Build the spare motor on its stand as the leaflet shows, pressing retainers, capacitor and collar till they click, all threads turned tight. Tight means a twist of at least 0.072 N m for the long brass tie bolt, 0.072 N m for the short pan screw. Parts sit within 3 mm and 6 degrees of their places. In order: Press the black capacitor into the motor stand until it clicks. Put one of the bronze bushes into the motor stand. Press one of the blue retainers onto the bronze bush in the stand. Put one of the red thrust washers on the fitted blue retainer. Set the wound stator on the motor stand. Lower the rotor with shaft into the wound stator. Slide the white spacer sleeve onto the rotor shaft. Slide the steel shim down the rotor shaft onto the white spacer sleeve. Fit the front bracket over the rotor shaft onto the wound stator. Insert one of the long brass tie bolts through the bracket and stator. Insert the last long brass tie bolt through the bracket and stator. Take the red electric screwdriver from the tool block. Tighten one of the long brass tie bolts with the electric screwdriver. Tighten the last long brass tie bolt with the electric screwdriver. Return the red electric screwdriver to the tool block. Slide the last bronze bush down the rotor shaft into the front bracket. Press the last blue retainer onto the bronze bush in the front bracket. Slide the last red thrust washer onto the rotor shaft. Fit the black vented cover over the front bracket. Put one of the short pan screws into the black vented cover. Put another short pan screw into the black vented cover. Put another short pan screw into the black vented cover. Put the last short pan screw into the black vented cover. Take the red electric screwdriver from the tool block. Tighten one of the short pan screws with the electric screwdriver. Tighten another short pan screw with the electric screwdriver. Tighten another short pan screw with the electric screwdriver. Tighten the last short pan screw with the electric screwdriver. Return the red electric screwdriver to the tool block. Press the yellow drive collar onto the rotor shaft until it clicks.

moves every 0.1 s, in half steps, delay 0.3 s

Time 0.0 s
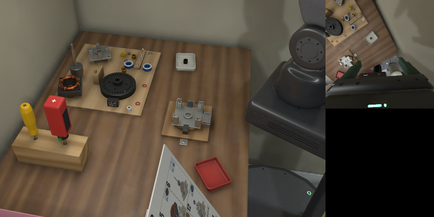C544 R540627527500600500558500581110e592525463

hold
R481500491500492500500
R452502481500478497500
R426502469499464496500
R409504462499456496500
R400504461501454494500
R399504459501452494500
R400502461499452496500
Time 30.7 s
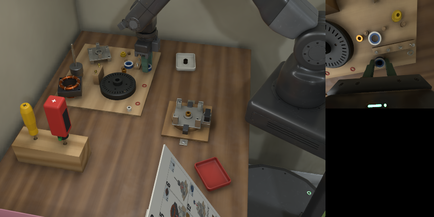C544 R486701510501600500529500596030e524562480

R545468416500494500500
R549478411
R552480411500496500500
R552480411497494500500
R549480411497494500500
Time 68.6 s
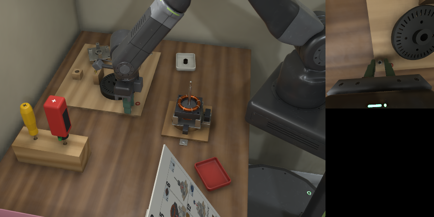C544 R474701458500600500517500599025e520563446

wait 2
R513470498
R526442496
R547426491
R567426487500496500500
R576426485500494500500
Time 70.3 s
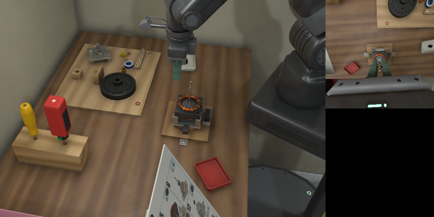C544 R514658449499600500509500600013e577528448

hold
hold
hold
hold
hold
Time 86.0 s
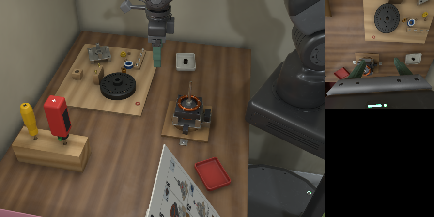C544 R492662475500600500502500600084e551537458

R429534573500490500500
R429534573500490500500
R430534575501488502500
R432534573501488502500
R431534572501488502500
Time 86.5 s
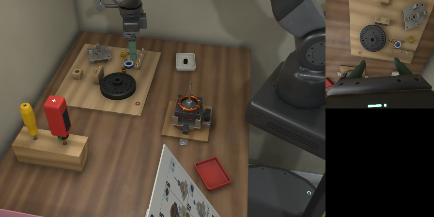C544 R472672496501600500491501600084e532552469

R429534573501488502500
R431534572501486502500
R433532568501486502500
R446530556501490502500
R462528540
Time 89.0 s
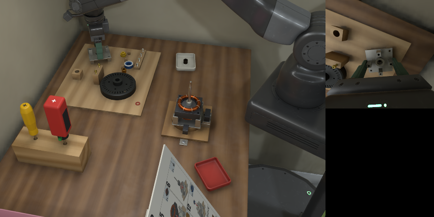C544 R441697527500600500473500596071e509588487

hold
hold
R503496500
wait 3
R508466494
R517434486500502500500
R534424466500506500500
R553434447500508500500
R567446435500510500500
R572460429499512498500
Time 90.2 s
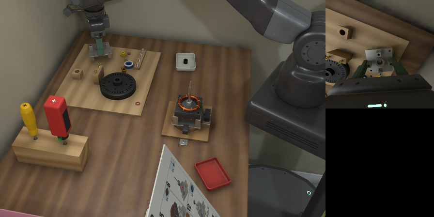C544 R443688525500600500474500597072e513578484

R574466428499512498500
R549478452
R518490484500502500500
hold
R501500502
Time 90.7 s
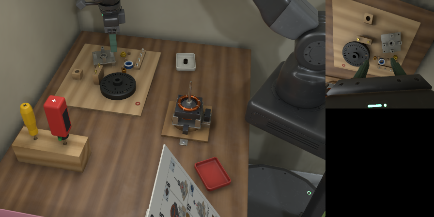C544 R461676507499600500484500599063e526558473

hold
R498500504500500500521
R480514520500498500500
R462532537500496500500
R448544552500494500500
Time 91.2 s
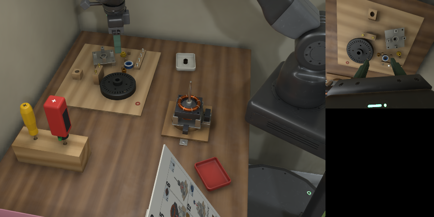C544 R462676506500600500484500599063e526558474

R446546556500492500500
R455538547500494500500
R467524533501496502500
R484510516501498502500
R498502504
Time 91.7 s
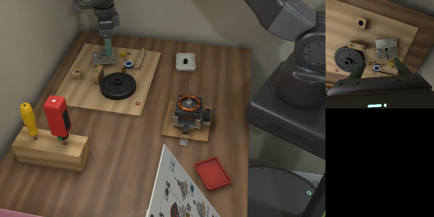C544 R450686518501600500479500598084e515575481

hold
hold
R500522500
R500542500
R503542500
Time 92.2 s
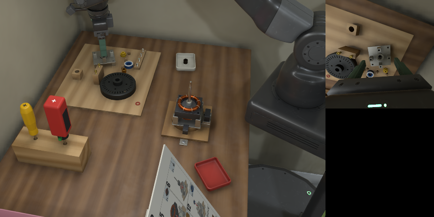C544 R446688521500600500478500598084e513578483

R503526500
R503510500
hold
R502498499500500500479
hold
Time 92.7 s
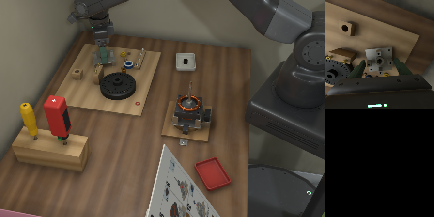C544 R446697521500600500478500598084e511583483

hold
R503498500
hold
hold
hold
hold
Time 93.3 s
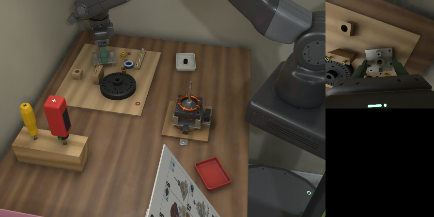C544 R446697521500600500478500598071e510583483

R503466500
R503432498
R515412487
R531412471
R549426452500506500500
R565448439500512500500
R571462432500514500500
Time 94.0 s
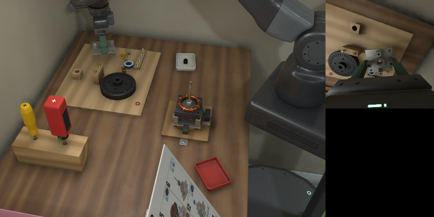C544 R449680518500600500478500598071e517570480

R573466430499512498500
R575466429499512498500
R574468428500512500500
R574468428500510500500
R575468429499510498500
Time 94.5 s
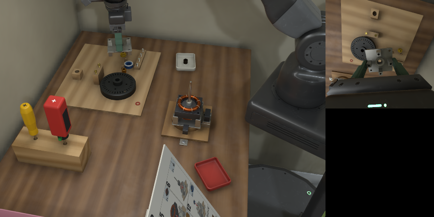C544 R468669500500600500490500599071e532551469

R575468429497512500500
R574468428497512500500
R574468428500510500500
R575468429500510500500
R575468429499510498500
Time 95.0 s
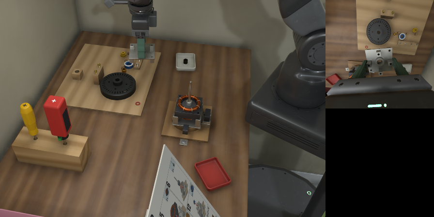C544 R488661480500600500501500600071e551538458

R572468429499510498500
R572468429500512500500
R573472430500512500500
R568496434497510500500
R558522444497508500500
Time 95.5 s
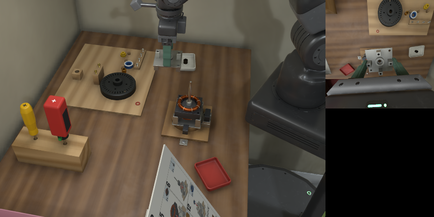C544 R508653460500600501511499599071e573529451

R534536466
R511536487499502498500
R502524499
hold
hold
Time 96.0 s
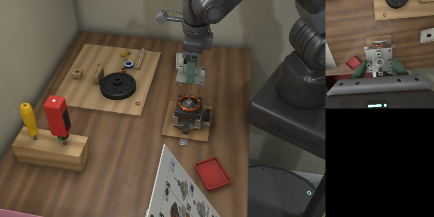C544 R520658448500600500517500599071e578527448

hold
hold
hold
R498500501
hold
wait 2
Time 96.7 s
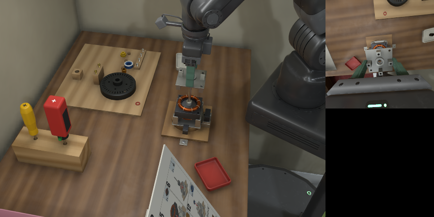C544 R520659448500600500517500598071e577528447

R501518502
R502536503
R501536502
R503530500
R503536500
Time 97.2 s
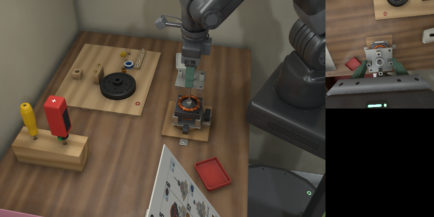C544 R520662448500600500517500599071e573529446

R501546502
R501552502
R501550502
R503534500
R503516500
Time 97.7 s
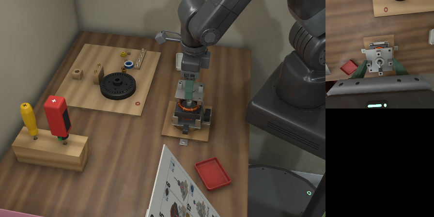C544 R520674448500600500517500599071e560534443

R501504502
hold
hold
hold
R502498499
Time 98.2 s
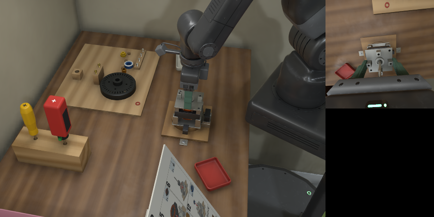C544 R520680448500600500517500598071e555536441

R502494499
hold
R501500502
hold
R501502502
hold
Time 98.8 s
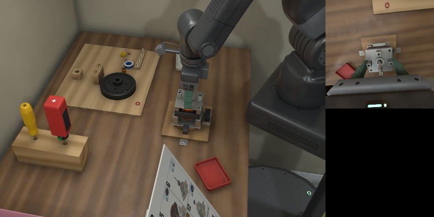C544 R520680448500600500517500599071e555536441

hold
R501502502500500500510
R501502502500500500506
hold
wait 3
R503480500
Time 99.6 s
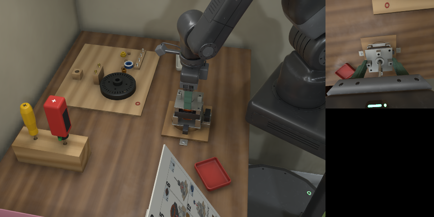C544 R520680448500600500517500599077e555536441

R503448500
R498420501
R498402504
R477416516500500500460
R443450534500500500460
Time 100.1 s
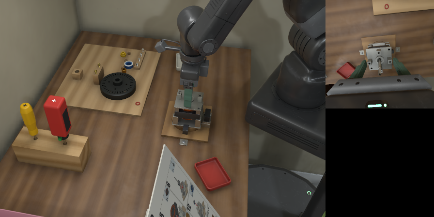C544 R519673448500600500517500599077e565531444

R418490547500500500460
R408518551
R408532551500500500461
R410536552
R411534554501500502500
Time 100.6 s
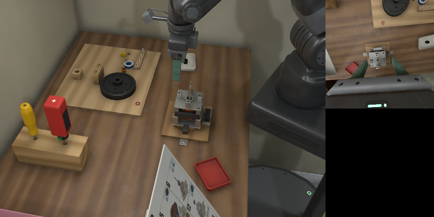C544 R506659456500600500517500599050e564532449

R411534551
R411534551
R411534551
R411534551
R411534551
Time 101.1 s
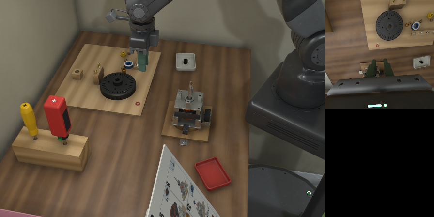C544 R481669470501600499517500599021e540544455

R411534551
R413534550
R424532545
R443532534
R465524520
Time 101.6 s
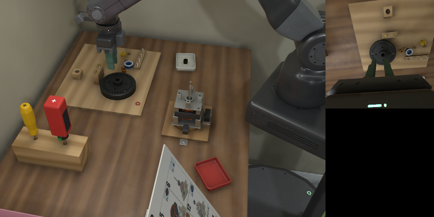C544 R456679484501600500517500599021e521562462

R486510508
hold
hold
hold
R503498500
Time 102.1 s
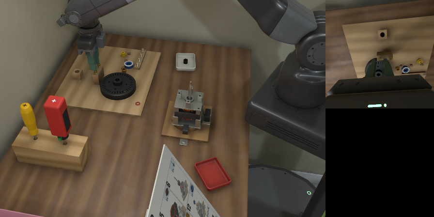C544 R444685490500600500517500599021e514571465

hold
R504496499
hold
hold
hold
R501512502
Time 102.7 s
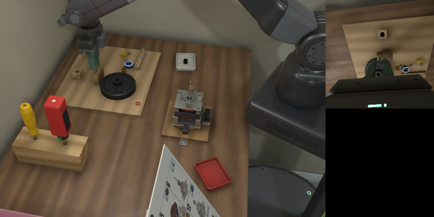C544 R444685490500600500517500599021e514570465

R501526502
R503524500
R503516500
R503506500
hold
R503498500500500500486
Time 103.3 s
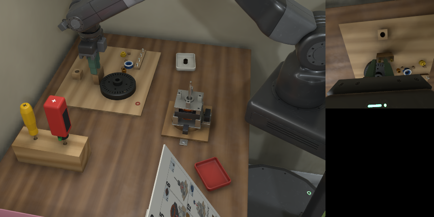C544 R444690490500600500517500599021e512573466

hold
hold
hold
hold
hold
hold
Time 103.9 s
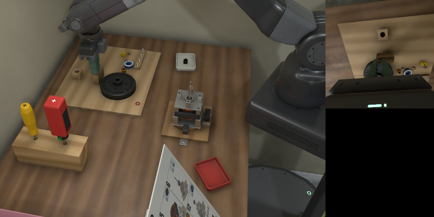C544 R444690490500600500517500599008e512573466

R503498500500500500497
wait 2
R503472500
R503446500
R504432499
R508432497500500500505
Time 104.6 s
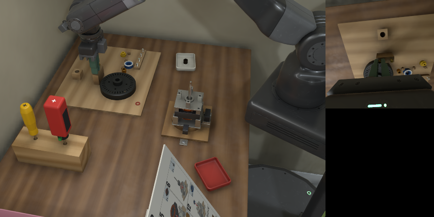C544 R444690490500600500517500599008e513572465

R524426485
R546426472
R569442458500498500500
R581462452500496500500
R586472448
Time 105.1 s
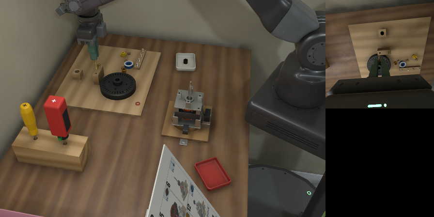C544 R448671488500600500517500599008e523559463

R589472449500498500500
R589472449499496498500
R588474447
R588476447499498498500
R588474447500498500500
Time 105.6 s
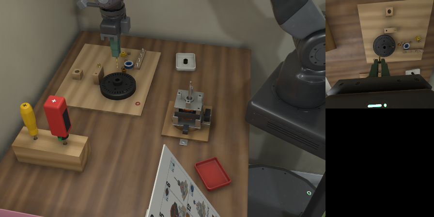C544 R470661474499600500514500599008e542543455

R588472447500498500500
R588474447500496500500
R588474447
R588474447499498498500
R586474448499498498500
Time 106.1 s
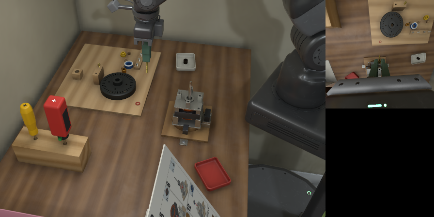C544 R493655460499600500512500599008e563532450

R586478448499498498500
R584492449499496498500
R577514452
R551550468
R522576486
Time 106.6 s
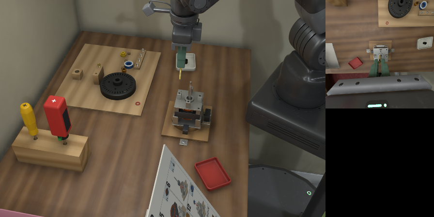C544 R517648445500600501510499600008e586526449

R505572497
R502548499
R501522502
R501506502
hold
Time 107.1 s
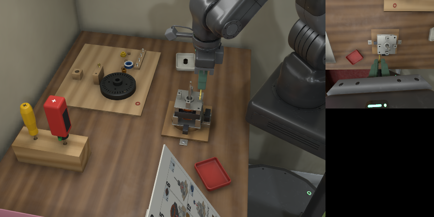C544 R526663439501600500509500600008e577528443

hold
hold
hold
R498500501
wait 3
R501512502
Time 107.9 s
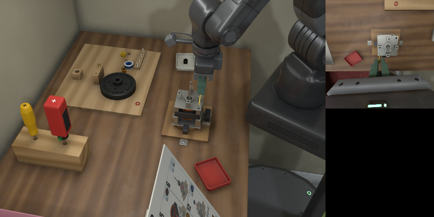C544 R526665439500600500509500600008e576528443

R501522502500500497500
R501518502
R500510500500500497500
R501506502
R501506502
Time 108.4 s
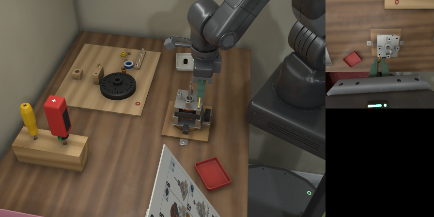C544 R526668439502600500509499600008e572530441

hold
hold
hold
R501514502
R501530502
R500540500
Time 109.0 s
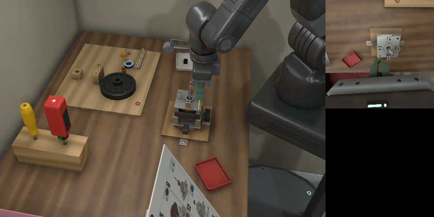C544 R526670439502600501509499600008e570530441

R500540500
R501528502
R501514502
R501508502
R501506502
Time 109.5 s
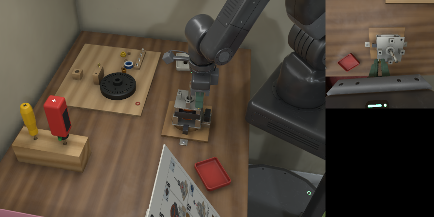C544 R526679439503600501509499600008e560535436

R501504502
hold
R501500502
hold
hold
R501502502
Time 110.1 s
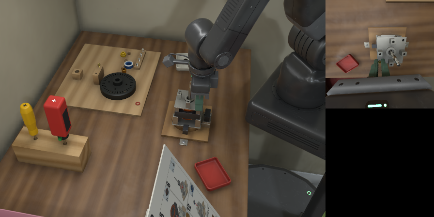C544 R526680439502600501509499600008e558536436

R501504502500500500510
R501504502500500500507
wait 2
R501496502
R501466502
R501434502
R498408504
R490402510500500500506
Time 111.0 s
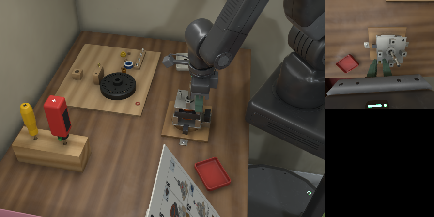C544 R526678439503600501509499600015e561534437

R463432531500500500500
R434470552
R418504561500502500500
R415524563
R413532565501502502500
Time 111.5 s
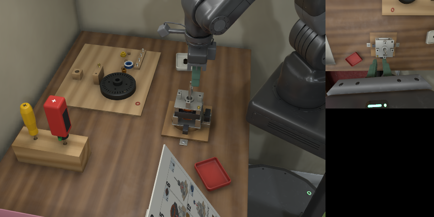C544 R518659445502600500509500600015e575528446

R415532566
R416532565501502502500
R416532565
R416532565
R416532565500502503500
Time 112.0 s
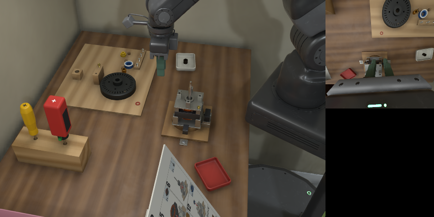C544 R494666463502600500510500599021e552537451

R418530564
R418530564501502502500
R418530564
R418530564501502502500
R418530564500502503500
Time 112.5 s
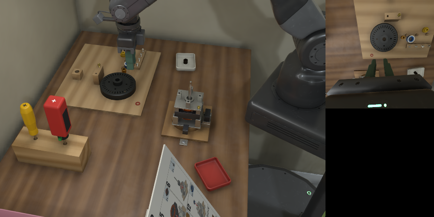C544 R471675480501600500512500599021e532550460

R421530562500502503500
R435526549
R452520537
R475510520
hold
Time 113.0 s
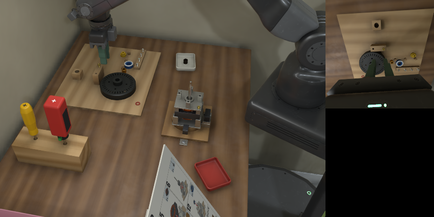C544 R449683497501600499513500599021e517568469

hold
hold
hold
hold
R504498499
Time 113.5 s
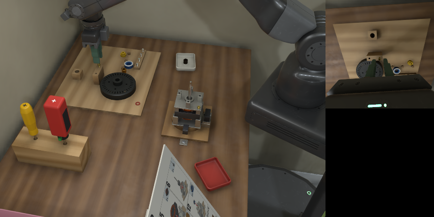C544 R445685499500600500513500599021e514571470

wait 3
R503510500500510500500
R503522500500518500500
R503524500500514500500
R503518500
R503508500
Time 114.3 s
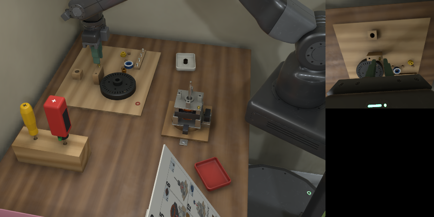C544 R446687499500600500518500598021e514572470

hold
R503498500501500502486
hold
R502498499
hold
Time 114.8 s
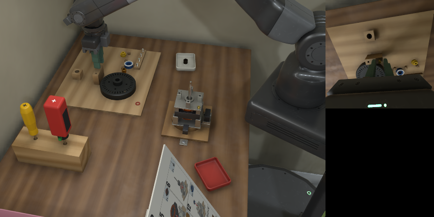C544 R446690499500600500522500597021e513574470

hold
hold
R503498500500500500497
hold
hold
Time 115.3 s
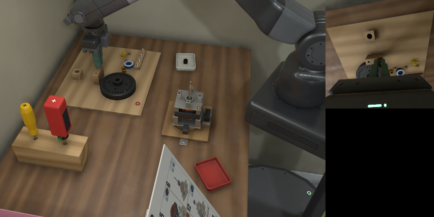C544 R446690499500600500522500597008e513573470

R503472500
R503446500
R503430500
R508428497
R527424486
R551426471500498500500
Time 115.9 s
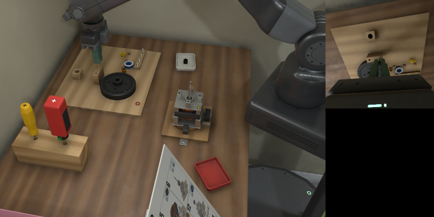C544 R446683499500600500522500597008e516568470

R571448459
R586474448499498498500
R591488445499498498500
R592490444500498500500
R592490444
